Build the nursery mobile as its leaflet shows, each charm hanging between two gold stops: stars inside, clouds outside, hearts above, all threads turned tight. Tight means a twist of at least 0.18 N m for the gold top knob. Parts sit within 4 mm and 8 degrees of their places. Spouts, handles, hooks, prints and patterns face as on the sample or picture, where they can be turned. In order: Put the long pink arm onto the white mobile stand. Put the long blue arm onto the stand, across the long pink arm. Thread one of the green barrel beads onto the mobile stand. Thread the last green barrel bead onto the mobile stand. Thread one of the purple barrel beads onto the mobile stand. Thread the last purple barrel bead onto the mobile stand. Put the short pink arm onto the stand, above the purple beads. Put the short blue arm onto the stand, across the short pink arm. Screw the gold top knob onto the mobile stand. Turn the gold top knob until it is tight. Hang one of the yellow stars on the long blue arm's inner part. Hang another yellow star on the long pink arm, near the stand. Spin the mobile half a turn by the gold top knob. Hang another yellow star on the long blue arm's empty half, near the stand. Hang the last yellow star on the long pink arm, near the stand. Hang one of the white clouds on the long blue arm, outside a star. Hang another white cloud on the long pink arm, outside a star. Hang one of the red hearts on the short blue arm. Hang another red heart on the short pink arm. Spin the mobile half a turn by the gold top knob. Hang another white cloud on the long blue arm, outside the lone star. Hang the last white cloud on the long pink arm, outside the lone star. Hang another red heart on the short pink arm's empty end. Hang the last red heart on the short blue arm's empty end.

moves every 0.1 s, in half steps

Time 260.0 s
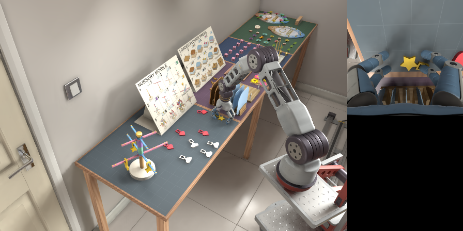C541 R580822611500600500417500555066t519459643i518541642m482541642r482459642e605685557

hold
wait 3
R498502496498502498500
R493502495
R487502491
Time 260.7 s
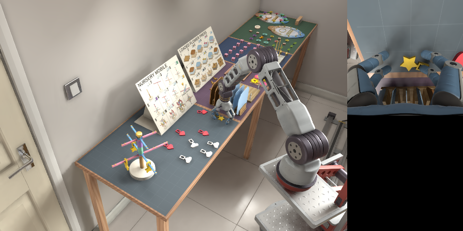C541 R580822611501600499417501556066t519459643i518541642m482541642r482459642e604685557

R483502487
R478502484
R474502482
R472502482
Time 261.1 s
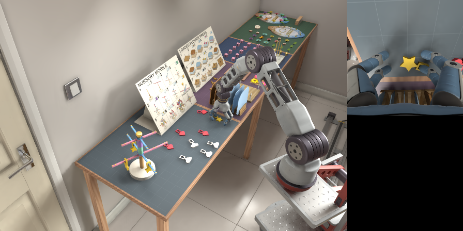C541 R576822608501600499417501556066t519459643i518541642m482540642r482459642e602685555

R473502484
R475502486
R479502488
R485502489
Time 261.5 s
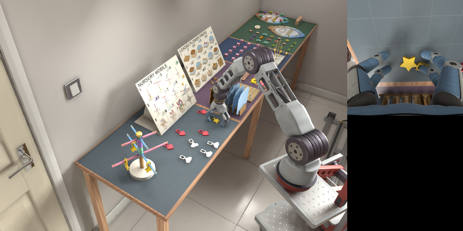C541 R572822605501600499417501556065t519459642i518541642m482540642r482459642e599684554

R489502493
R494502497
R496502498m500501500
hold
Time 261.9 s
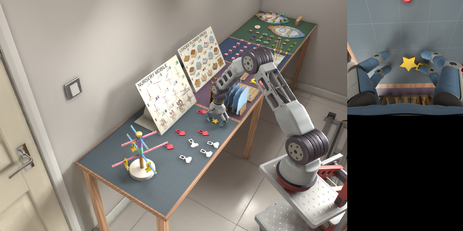C541 R570822604501600499417501556065t519459642i518541642m482540642r482459642e598684553

Rm500502500
Rm500502501
hold
R500502500i500500501
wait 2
R498480502t499503495i500496495m500497495r500504495
R496462502498506498500t499507491i500493491m500493491r500507491
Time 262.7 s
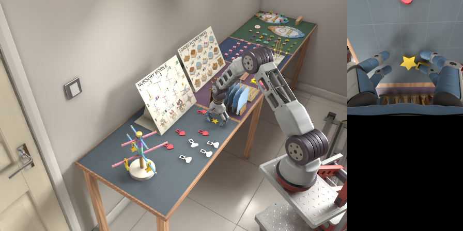C541 R569819604501600499417501556060t518461640i518538640m482539640r482462640e598684553

R495462509498530496500t500509489i500491489m500490489r500510489
R493480511495554494500t500509493i500491493m500490493r500510493
R491492513493570493500i500490496m500490496r500510496
R491498513493576493500i500492499m500492499r500508499
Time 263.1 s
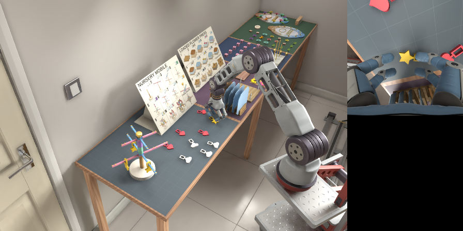C541 R568815606504600495445507583038t518472631i518526631m482526631r482474631e598683552

R493502513495580490500t500503499
R495502512497580488500t500506500
R495502512497580488500t500504498i500492497m500492497r500508497
R493500511497580486500t501500500i500499500m500499500r500501500
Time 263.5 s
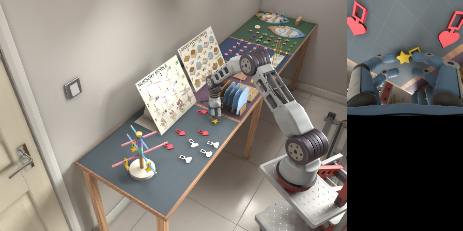C541 R567816608507599490491511599029t518476630i518522631m482521630r482479630e596688555

R493498511499580486500t500499500
R493500511499578484500t500501501i500503501m500503501r500496501
R497498510501576484500
R497500508500574482500t500502500r500499500
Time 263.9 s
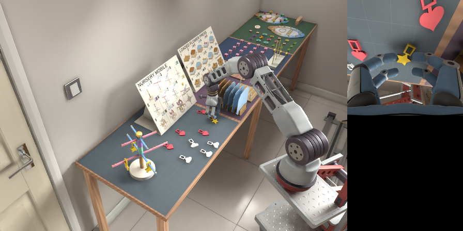C541 R566815610511598484545510589029t518477631i518522631m482522631r482478630e595693557

R497498506503568484500m500501500
R495498507503558486500
R498498504501542488500
R498500504501530492500
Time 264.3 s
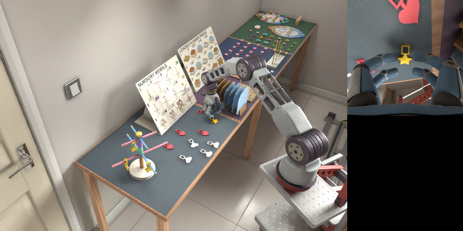C541 R565815611515597479578501562028t518478630i518522631m482523631r482477630e594697558

R500500502502516496500
hold
R500500500
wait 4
R502516496
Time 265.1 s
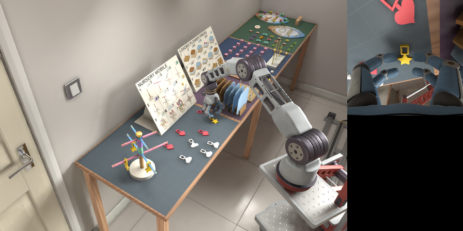C541 R565815612515597480581500558028t518478630i518522631m482523631r482477630e594697558

R503534492
R505542490
R505536491
R504522496
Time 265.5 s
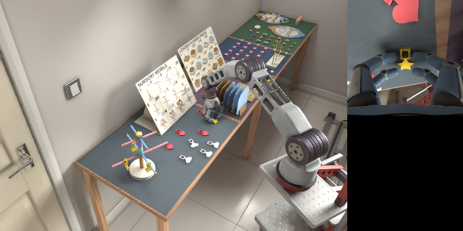C541 R566822610515597480581500558028t518478630i518522631m482523631r482477630e593700559

hold
hold
hold
Rt500504500i500496500m500496500r500503500
Rt500505500i500495500m500495500r500505500
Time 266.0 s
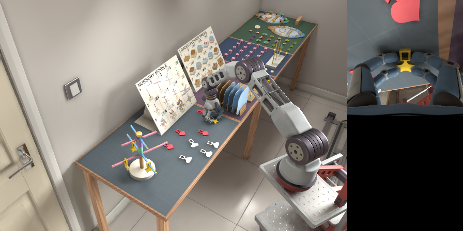C541 R566823610515597480581500558025t518480630i518521631m482521631r482479630e593701560

Ri500495500m500495500
Rt500503500i500495500m500495500r500505500
Rt500502500i500495500m500495500r500505500
Rt500503500m500496500r500505500
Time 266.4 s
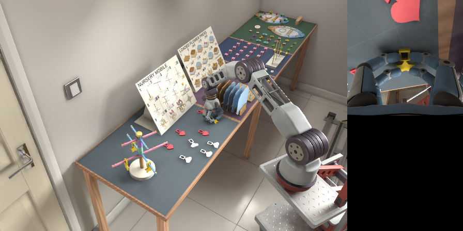C541 R566823610515597480581500558016t518483631i518516631m482515631r482485630e593701560

Rt500499500i500498499m500499499r500501500
Rt500501498i500495497m500497498r500503498
R498490502498500500500
R494470505498498502500t500504498i500494498m500495498r500504498
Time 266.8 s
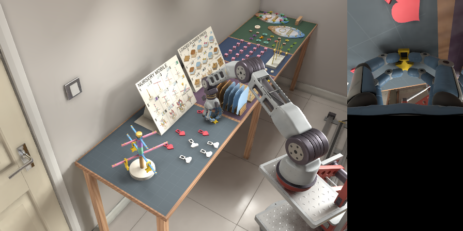C541 R566822610515597479581500558015t518483630i518514630m482512629r482487629e593700560

R477458492493490513500
R455462468483476530500
R437474443476464544500t500503499i500496498m500500501r500500501
R428482430475456554500t500504499i500495498m500500501
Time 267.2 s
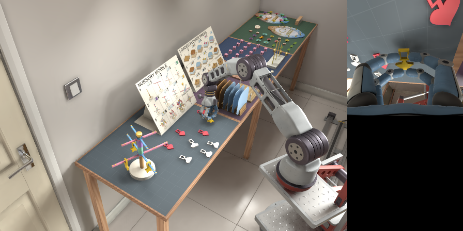C541 R556815602498595469567524570015t518483630i518514631m482509629r482490629e594696558

R422484419477452560500
R420488409480452564500t500506498i500493497m500498499r500503499
R419488403484454566500
R419488399490454567500t500505498m500498499
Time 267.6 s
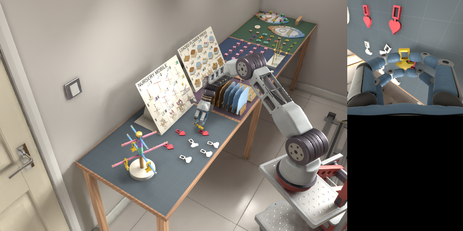C541 R539812584472583452524554581015t518484631i518515631m482508628r482492628e593693556

R420486397496458571500t500504498r500501500
R422484396500462572500t500503498i500494497m500501501r500498501
R427482400507466574500m500502501
R433480404511470573500i500495498m500503501r500497501
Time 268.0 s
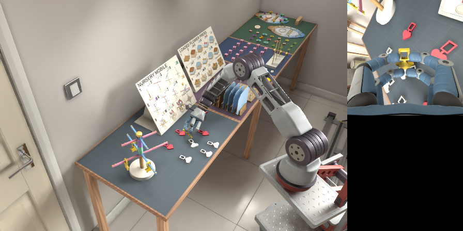C541 R524808563448564443475552582015t518484631i518515631m482509629r482490629e589691552

R439478407513478573500t500502499i500496498m500502501
R444476411515484573500m500502501r500498501
R452474416516490571500m500501501
R463472427518496565500t500503498i500495498m500499500r500501500
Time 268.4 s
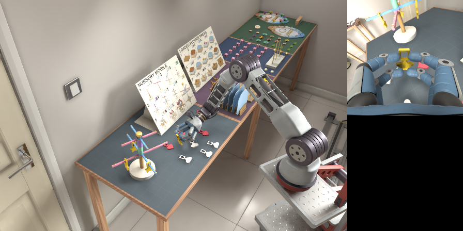C541 R513802546428540443447523582015t518484631i518514631m482511630r482489630e584691549

R469476441515502555500t500504498i500494497
R468482453514506541500m500498499r500502499
R467488463510504527500
R469492473505502514500
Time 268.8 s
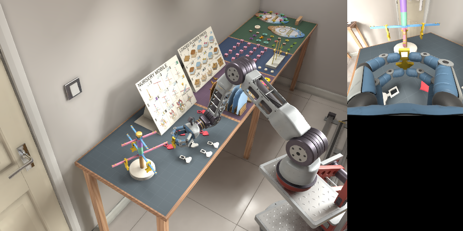C541 R506798537418525448447502584015t518484631i518515631m482509629r482490629e579692545

R476498484
R487500493t500503498m500501500r500499500
hold
Ri500495498
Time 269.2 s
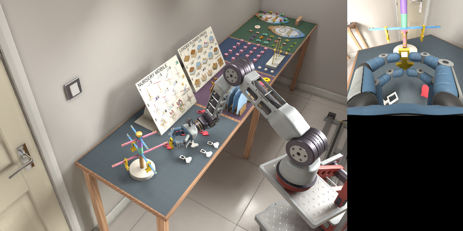C541 R503798535418524448447502585015t518483631i518514631m482510629r482490629e577693544

hold
Rt500504498i500494497m500499500r500501500
Ri500493497
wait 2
Ri500494497
hold
Rt500503498i500495497m500501500r500499500
Rt500503499i500495498
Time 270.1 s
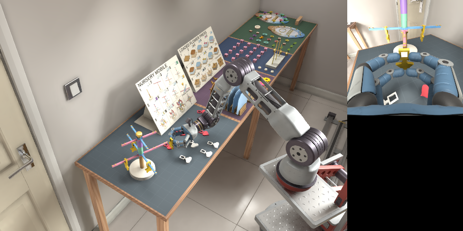C541 R503798535418524448447502585015t518483631i518514631m482509629r482490629e577693544

R500500498i500496498m500502501r500498501
R491500495502502500500m500501501
R483500491i500495498
R473500484
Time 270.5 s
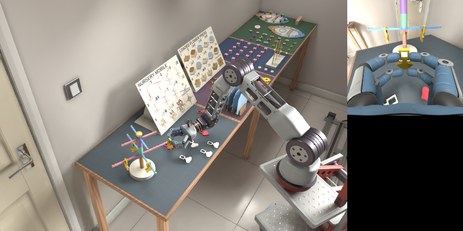C541 R501798534418525449447501585015t518483632i518514632m482510630r482489630e576693543

R464502479
R459502473
R457500474500502500500i500496498
R459498473
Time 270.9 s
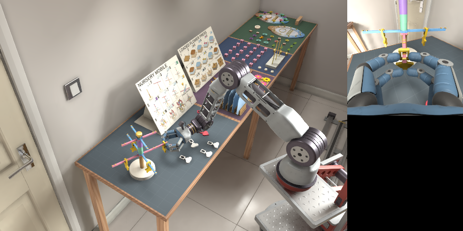C541 R494798530418525449448501585015t518483632i518514632m482510630r482489630e571693538

R459500473
R459500473
R460500475
R468500483
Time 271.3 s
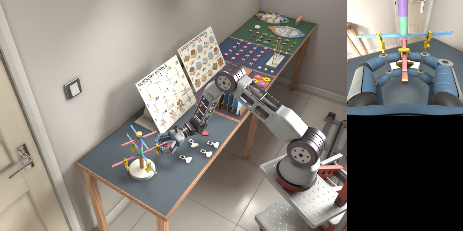C541 R485798524417525449448501585015t518483632i518514632m482510630r482489630e566694533

R481502488
R491504495
R498506498
R500508502
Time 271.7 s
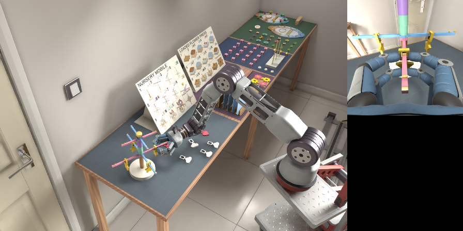C541 R483799523417525449448501585015t518483632i518514632m482510630r482489630e565695532

R500508500
hold
hold
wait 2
Rt500502499i500497499
